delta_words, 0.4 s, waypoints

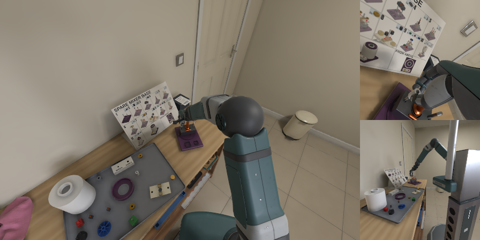R 11 647 606, -5 100 5, -21 -6 98, 8, tips 15 36 124, 24 59 126, 7 57 125. Base. Camera 780, 0 71 70, 100 0 0

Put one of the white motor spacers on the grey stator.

R left 1 down 29 tipaway 0 close 8t502510497i498492497m500498499 B500500500
